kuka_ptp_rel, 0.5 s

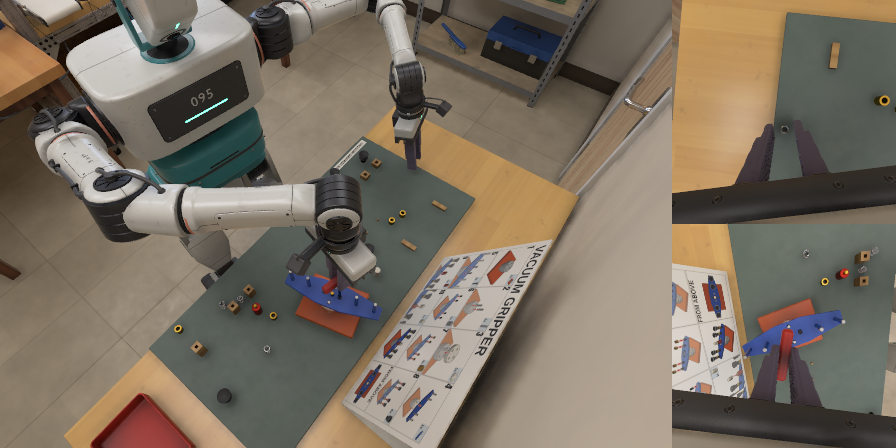R joints 106 0 -100 50 -71 93 143, 558 -8 183, 0 0 -100, -100 7 0, 15. L joints 94 87 -102 121 -105 77 -118, 392 419 49, 19 9 -98, 42 -91 0, 30. Torso joints 336. Base. Camera 774 -197 863, -39 33 -86, 67 74 -2

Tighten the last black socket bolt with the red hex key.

R: PTP_REL {A1 0.25, A2 -0.23, A3 1.10, A4 -0.79, A5 -0.46, A6 1.11, A7 -11.32}
R: GRIP(0.0)
